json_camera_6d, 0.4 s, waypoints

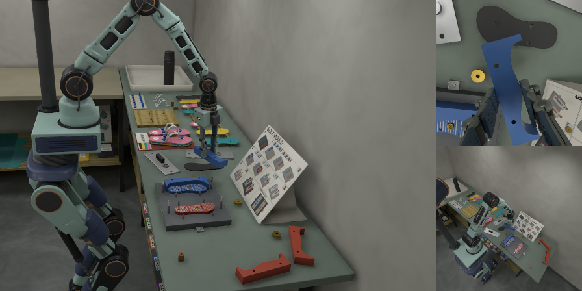R -37 20 1640, -1 89 46, 77 -29 57, 35. Base. Camera 1559, 8 -91 -41
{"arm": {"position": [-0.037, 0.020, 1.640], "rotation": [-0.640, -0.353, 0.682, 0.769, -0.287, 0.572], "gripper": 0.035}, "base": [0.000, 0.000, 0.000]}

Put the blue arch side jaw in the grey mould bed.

{"arm": {"position": [-0.068, 0.050, 1.563], "rotation": [-0.904, -0.232, 0.359, 0.426, -0.414, 0.805], "gripper": 0.024}, "base": [0.000, 0.000, 0.000]}
